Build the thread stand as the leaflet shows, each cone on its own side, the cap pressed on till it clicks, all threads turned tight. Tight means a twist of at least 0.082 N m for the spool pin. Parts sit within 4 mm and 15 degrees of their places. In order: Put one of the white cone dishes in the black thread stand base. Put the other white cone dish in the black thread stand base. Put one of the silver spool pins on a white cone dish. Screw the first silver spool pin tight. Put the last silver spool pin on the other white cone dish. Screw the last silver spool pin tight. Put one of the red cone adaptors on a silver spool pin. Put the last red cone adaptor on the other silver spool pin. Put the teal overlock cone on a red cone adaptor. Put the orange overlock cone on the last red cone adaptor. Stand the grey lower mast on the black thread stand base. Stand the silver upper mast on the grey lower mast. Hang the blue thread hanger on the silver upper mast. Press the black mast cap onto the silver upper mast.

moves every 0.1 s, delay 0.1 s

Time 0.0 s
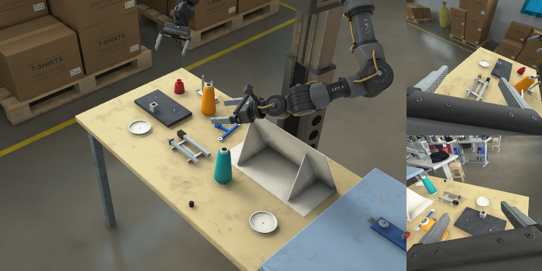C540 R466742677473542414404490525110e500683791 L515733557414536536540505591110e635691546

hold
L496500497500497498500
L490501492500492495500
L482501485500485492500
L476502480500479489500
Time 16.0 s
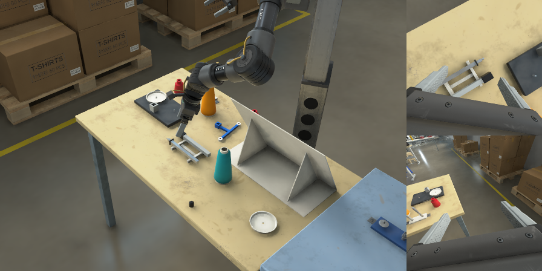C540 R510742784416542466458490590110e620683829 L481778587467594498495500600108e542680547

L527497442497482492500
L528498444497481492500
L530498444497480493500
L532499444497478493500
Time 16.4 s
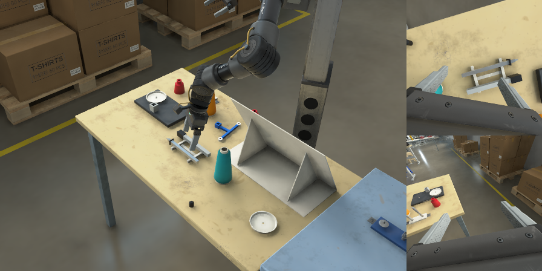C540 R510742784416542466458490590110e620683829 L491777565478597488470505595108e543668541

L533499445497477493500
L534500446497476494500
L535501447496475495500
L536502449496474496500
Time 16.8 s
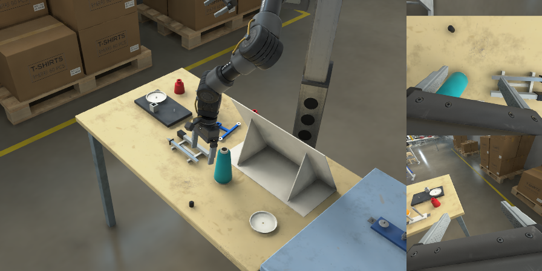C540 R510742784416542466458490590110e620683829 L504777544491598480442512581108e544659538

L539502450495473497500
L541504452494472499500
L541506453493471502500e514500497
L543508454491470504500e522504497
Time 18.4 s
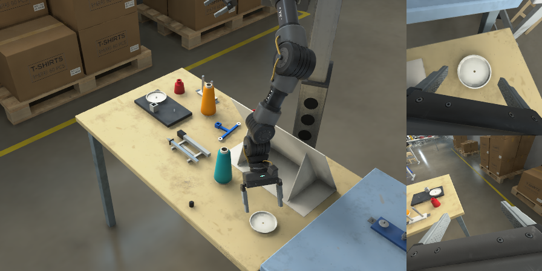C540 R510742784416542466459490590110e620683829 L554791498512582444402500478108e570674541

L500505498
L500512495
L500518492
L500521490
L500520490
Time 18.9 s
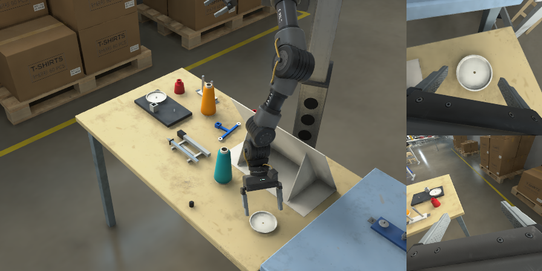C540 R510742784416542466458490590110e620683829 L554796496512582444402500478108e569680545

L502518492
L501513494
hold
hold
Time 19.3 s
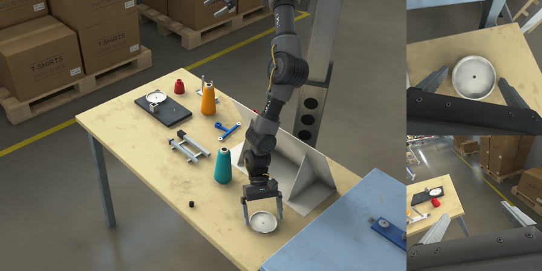C540 R510742784416542466458490590110e620683829 L554802493512582444402500478108e567687549

hold
L500500500500500500476
hold
hold
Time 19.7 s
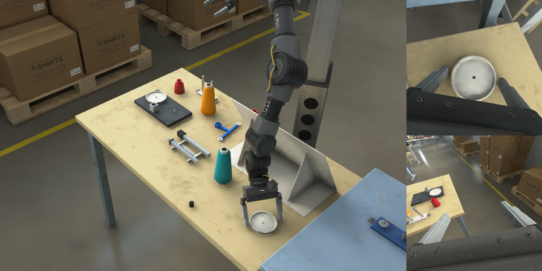C540 R510742784416542466459490590110e620683829 L554802493512582444402500478098e567687549

hold
hold
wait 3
L495490500501501499500
L486480502502503499500
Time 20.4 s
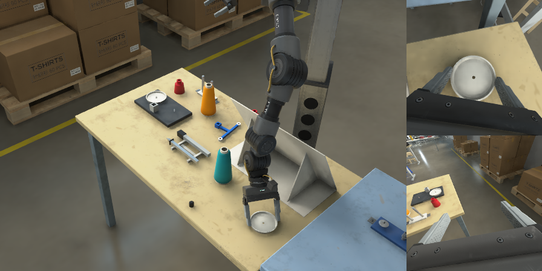C540 R510742784416542466459490590110e620683829 L554801493512582444402500478092e567686548

L469472506504507498500
L456473513506511497500
L446476518507515497500
L444480523508517496500
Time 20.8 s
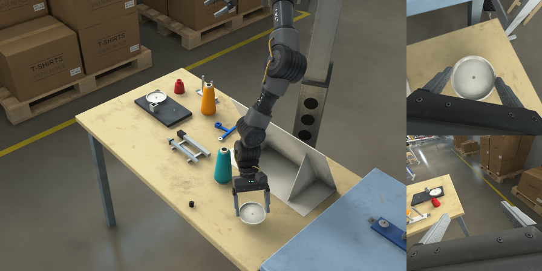C540 R511742784416542466459490590110e620683829 L539791497508585448400504492092e561675542

L444483529509519496500
L446485533509521496500
L449487538510522497500
L452489541509523497500
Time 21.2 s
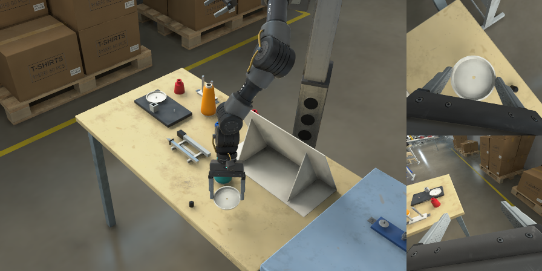C540 R510742784416542466459490590110e620683829 L518785509500591458402509520092e552668539

L454491545509524498500
L457494549508525498500
L461495552508526498500
L464496555508526499500
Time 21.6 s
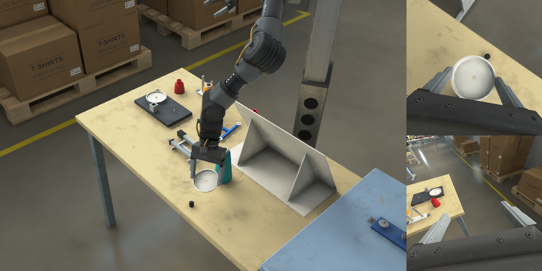C540 R510742784416542466459490590110e620683829 L501782528490595469415508552092e545666540

L468497557507526500500
L471499558506525501500
L474500559505525502500
L476500561505525503500
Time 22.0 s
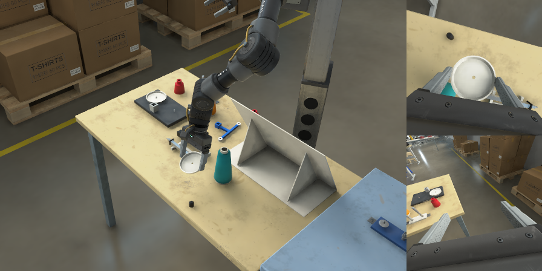C540 R510742784416542466459490590110e620683829 L489782550481597482437502578092e542669542

L479501562504525504500
L481502563503525504500
L483503563503524505500
L484503563503523506500
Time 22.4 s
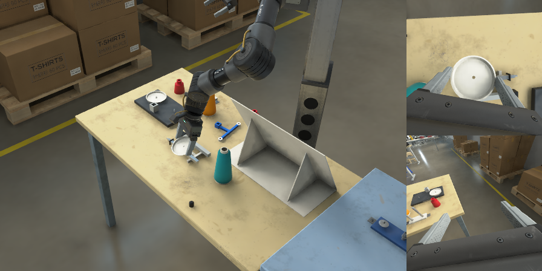C540 R510742784416542466459490590110e620683829 L481782574472596494467496594092e540676546

L486503563502522506500e500526516
L487503564501522507500
L489504564501521508500
L490505563501521508500
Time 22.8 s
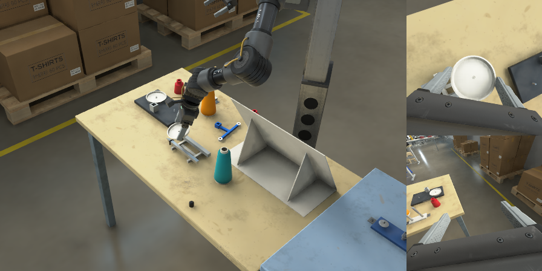C540 R510742784416542466459490590110e620683829 L476784599464593505497493600092e539687553

L491505563500520509500
L491505563500520509500
L493506563500519510500
L492507563500519510500
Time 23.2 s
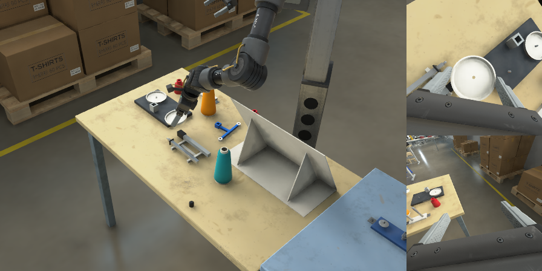C540 R510742784416542466459490590110e620683829 L473786624456588516524494597092e537697563

L493509561500517510500
L493510555500515509500
L496513540499511507500
L498514524499507505500
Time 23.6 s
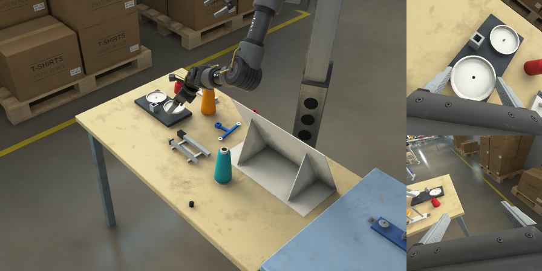C540 R510742784416542466459490590110e620683829 L470790645450583525544499590092e535706575

L500511509
L500505502
hold
hold
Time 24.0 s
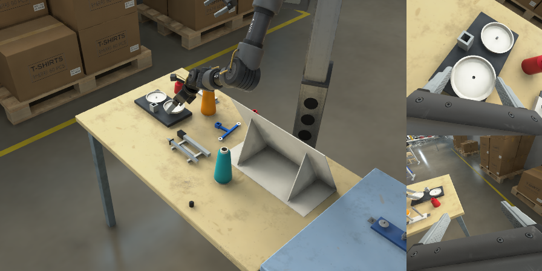C540 R510742784416542466459490590110e620683829 L470793647449582526546500589092e535708577

hold
L500501500
L500503500
L500505500
L500506500
L501506500
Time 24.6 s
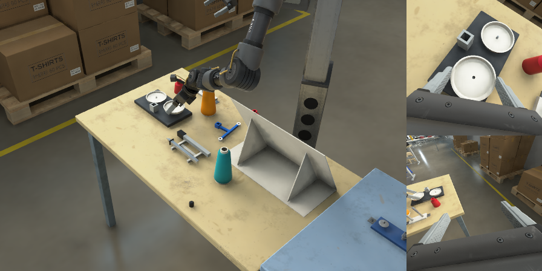C540 R510742784416542466459490590110e620683829 L470794647449582526546500589092e535709578

L501506500
hold
hold
hold
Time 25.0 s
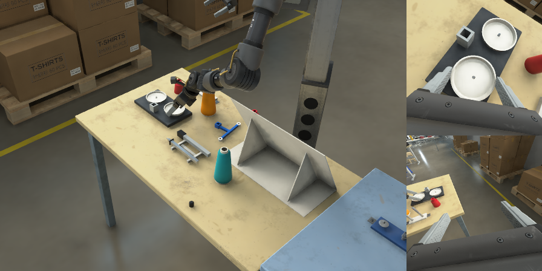C540 R510742784416542466459490590110e620683829 L470796647449582526546500589092e536709579

L500503500
L500506500501500500516
hold
hold
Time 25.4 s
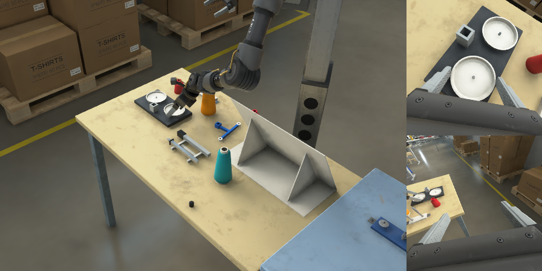C540 R510742784416542466459490590110e620683829 L470798647449582527546500589109e536710580

L500500500
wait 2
L497489502500499499500
L493478504
L480469512500495497500
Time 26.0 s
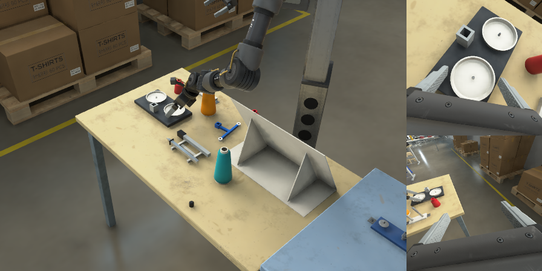C540 R510742784416542466459490590110e620683829 L469794648449582527545499589108e535709579

L471469521499491494460e480503519
L466470534500483490460
L475474540501478487460
L491477543503471485460
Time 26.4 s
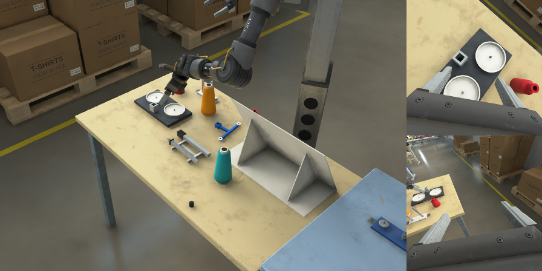C540 R510742784416542466459490590110e620683829 L458783659455587518527494596080e527712590

L508481541504467484460e508527570
L525486536505464483500
L536489531506462484500
L544491527505460485500
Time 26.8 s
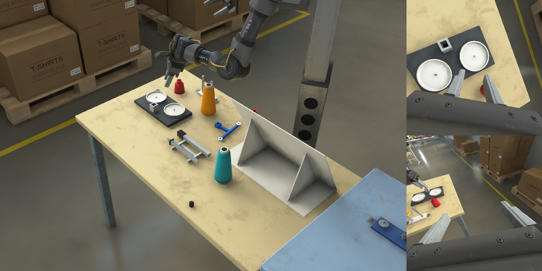C540 R510742784416542466459490590110e620683829 L465776673469595506479487597040e534722616

L547491524505459486500
L550492522504459487500
L552493519504459487500
L553494518503460488500
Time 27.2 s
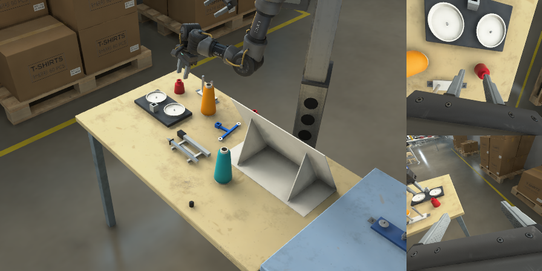C540 R510742784416542466459490590110e620683829 L484773682485599500430489571040e549726633

L552496516503462488500
L544500513502468490500
L533503509501476492500
L518504504500487496500
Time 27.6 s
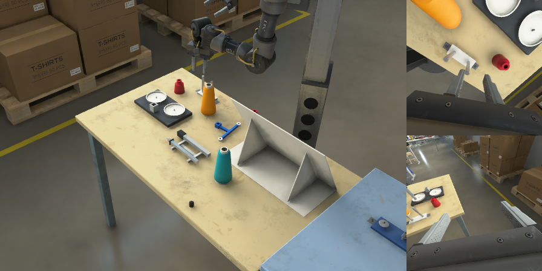C540 R511742784416542466459490590110e620683829 L501772687498600500406499534040e560727638

L507502502
hold
hold
hold
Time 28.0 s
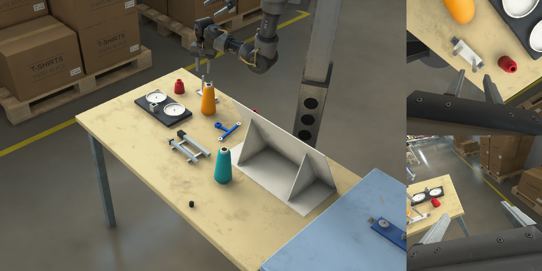C540 R510742784416542466458490590110e620683829 L503773687500600500404500530040e560727638

L500508500
L500517500
L500524499
L499524500501500500500
L500522500
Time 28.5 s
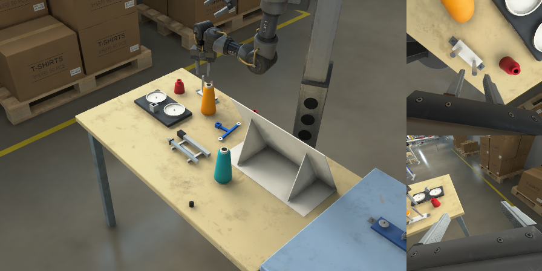C540 R511742784416542466459490590110e620683829 L503778688500600499405500530040e559727636

L500518500
L500511500
hold
hold
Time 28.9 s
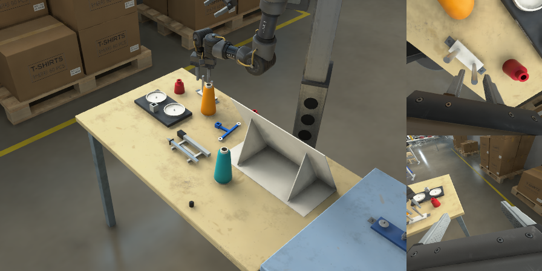C540 R510742784416542466459490590110e620683829 L502786688500600500405500530040e558727634

L500500500500500500460
hold
hold
hold
hold
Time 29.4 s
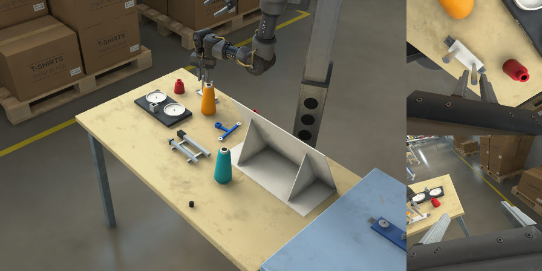C540 R510742784416542466459490590110e620683829 L502786688500600500405500530012e558727634

hold
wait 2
L500490499500499500500
L497481498500496500500
L488478495500484500500
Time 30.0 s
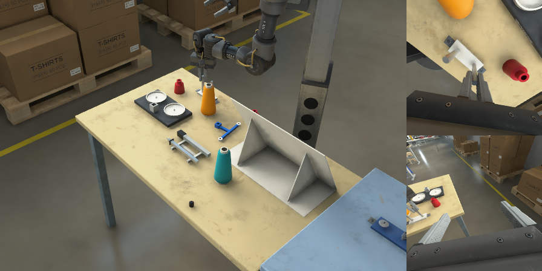C540 R510742784416542466459490590110e620683829 L502784687500600500404500529011e559727635

L478483491499470500500
L470488488499460500500
L467492488499456500500
L466496488500455500500
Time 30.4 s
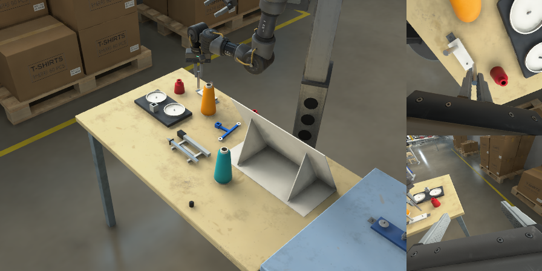C540 R511742784416542466459490590110e620683829 L494777684500600500401500489011e554726637

L466496488500454500500
L467496489500454500500
L467496489499454500500
L467496490499455501500
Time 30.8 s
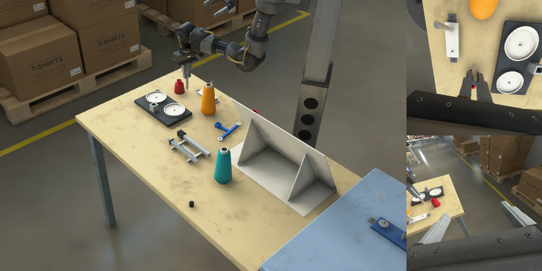C540 R511742784416542466459490590110e620683829 L481776680501600500426501433011e545725638

L466496490499455501500
L466496490500455501500
L465496490500455500500
L465496490500454500500
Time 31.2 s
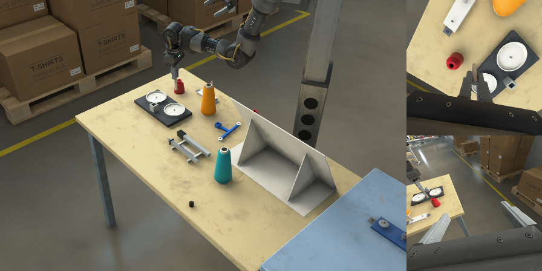C540 R510742784416542466459490590110e620683829 L468775676501600500477500403011e534722641

L464497491500455501500
L464500491500457501500
L467504492500461501500
L477510494500473500500
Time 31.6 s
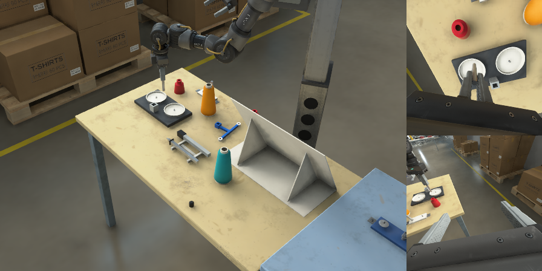C540 R510742784416542466459490590110e620683829 L454774672501600500536500407011e523716646

L487514496499485501500
L495511498
hold
L501500500500500500500
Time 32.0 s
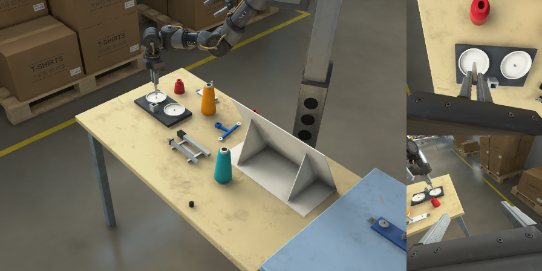C540 R510742784416542466459490590110e620683829 L449779671500600499554499416011e520714648

L501500500
hold
L500501500
L499502500
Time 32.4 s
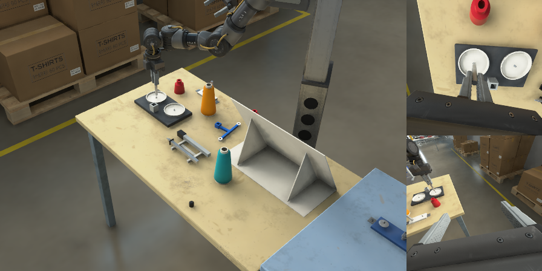C540 R510742784416542466459490590110e620683829 L449779671500600499554499416011e520714648

L500504500
L500505500
L500506500
L500506500
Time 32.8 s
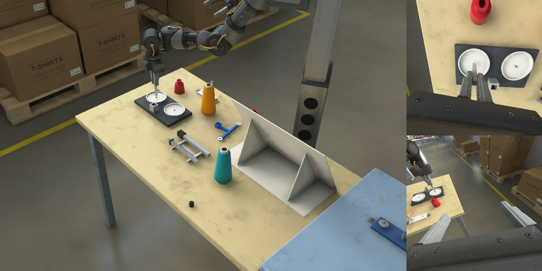C540 R510742784416542466459490590110e620683829 L449780671500600499554499416011e520714649

L500505500
L500503500501500500500
hold
L501500500
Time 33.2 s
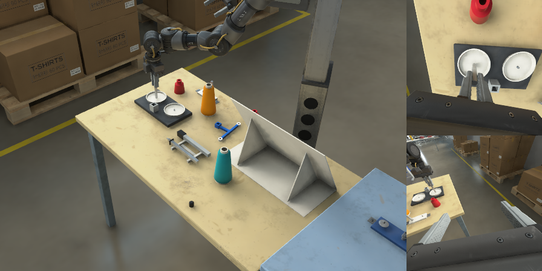C540 R510742784416542466458490590110e620683829 L449782671500600500554500416011e520713649

L501500501
hold
L501501501
L501502501500504500500
L501502501500523500500
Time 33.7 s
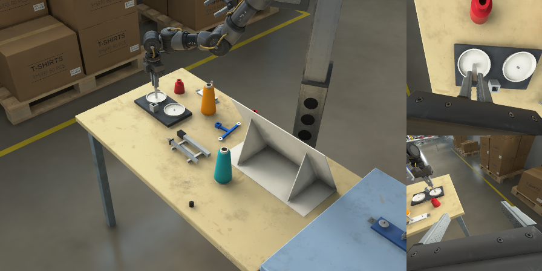C540 R510742784416542466458490590110e620683829 L449782671500600500553500415011e520713649

L501502501500545500500
L501502501500559500500
R500500500 L501502500500562500500
L501502500500563500500
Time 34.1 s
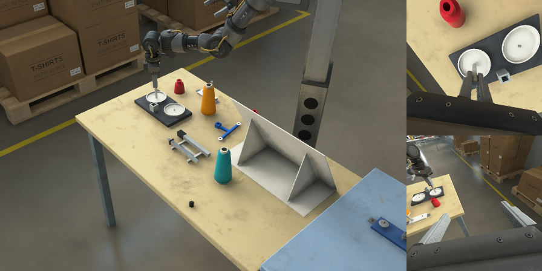C540 R510742784416542466458490590110e620683829 L449782671500600500499500400011e521715646

L501502500500564500500
L501502500500563500500
L501502499500563500500
L500502499500563500500
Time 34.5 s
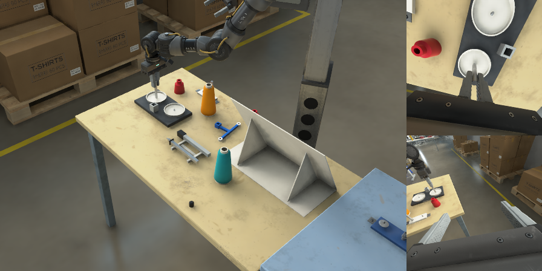C540 R511742784416542466459490590110e620683829 L449782671500600500418500442011e519715642

L500502499500563500500
L500502499500563500500
L500502499500563500500e487493491
L500502499500563500500
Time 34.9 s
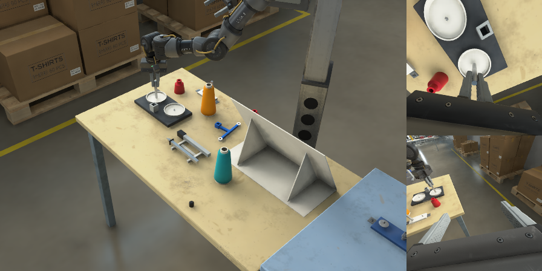C540 R511742784416542466459490590110e620683829 L449782671500600501402500522011e514712638

L500502499500562500500
L499502499500563500500
L499502499500563501500
L499502499500564501500
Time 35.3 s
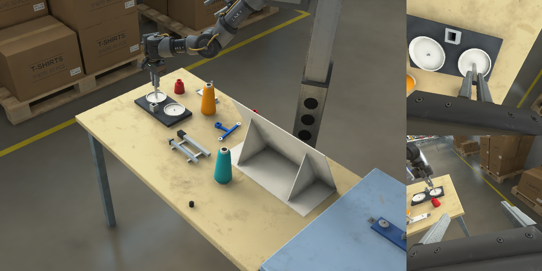C540 R511742784416542466459490590110e620683829 L449782671500600500451500587011e507707635

L499502499500563500500e481486492
L499502499500562500500
L499501500500563500500
L499501500500563500500
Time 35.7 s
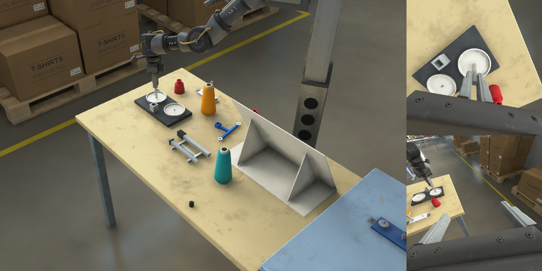C540 R511742784416542466458490590110e620683829 L449782671500600500521500598011e501704632

L499501500500563500500
L499501500500563500500
L499501501500559500500
L499501501500540500500e495494501
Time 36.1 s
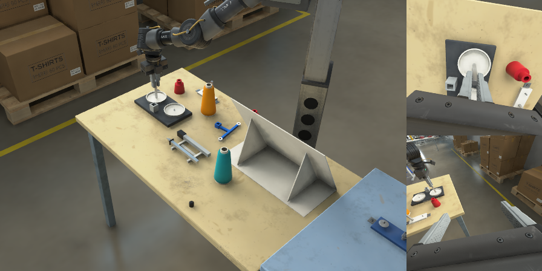C540 R511742784416542466458490590110e620683829 L449782671500600500591500542011e494696631

hold
L500501501500504500500
hold
hold
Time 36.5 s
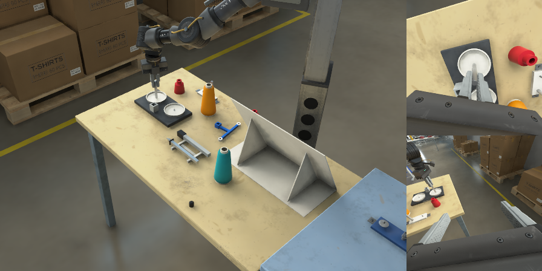C540 R511742784416542466459490590110e620683829 L449782671500600500596500527011e494696631

L500501500500500500510
L500501500500500500509
hold
hold
L500500500500487500500
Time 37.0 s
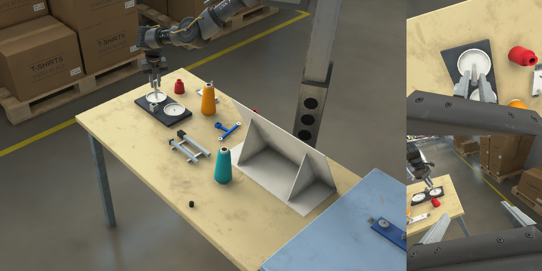C540 R511742784416542466459490590110e620683829 L449783671500600500596500526020e494696631

L500500500500465500500
L500500500500446500500
L500500500500439500500
L500501500500438500500e515515503
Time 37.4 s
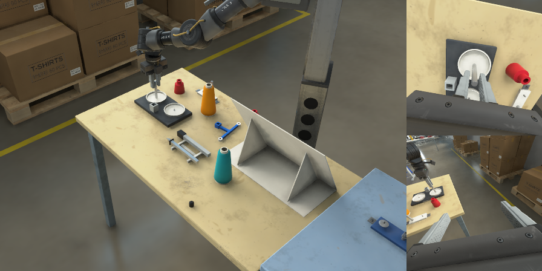C540 R511742784416542466459490590110e620683829 L449783671500600500565500576020e496699631

L500500500500438500500
L500500500499438500500
L500500500499438500500
L500500500499438500500e521517508
